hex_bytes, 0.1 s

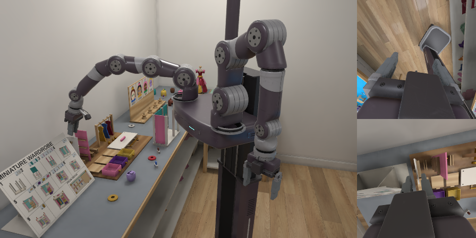R -571 627 1359, -27 96 8, 27 0 96, 26. L 272 578 789, 0 100 0, -69 0 72, 94. Base. Camera 867, 0 38 93, 100 1 0

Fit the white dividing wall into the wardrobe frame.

8117EC80E800800800B90800800800800800800000800800800
